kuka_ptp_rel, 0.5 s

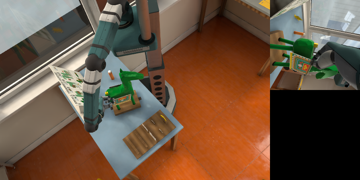R joints -63 96 46 112 119, 208 338 959, -78 -37 -51, 31 -93 21, 0, tips 16 41 124, 17 53 125, 7 46 62. Torso joints 898. Base. Camera -28 919 2108, 7 -48 -88, -98 12 -14

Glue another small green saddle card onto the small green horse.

PTP_REL {A1 1.10, A2 -1.20, A3 3.35, A4 -1.60, A5 0.04}
